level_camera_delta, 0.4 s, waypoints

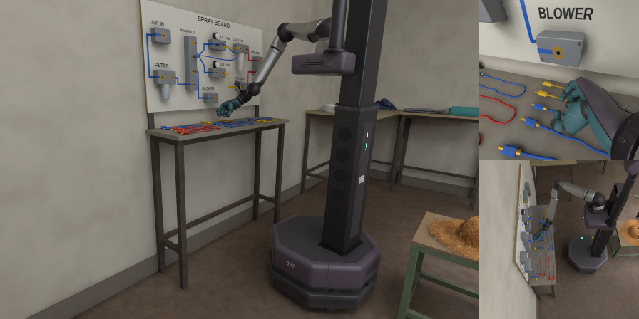R -97 181 1586, -40 80 -44, -74 0 67, 10, tips 18 29 107, 18 65 107, 6 44 74, -10 40 66, -22 39 60. Base. Camera 996, 0 25 97, 100 -2 0

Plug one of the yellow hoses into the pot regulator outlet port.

R473506473511497490500t499499500i500499500m500500500r500500500l501500499 B500500500
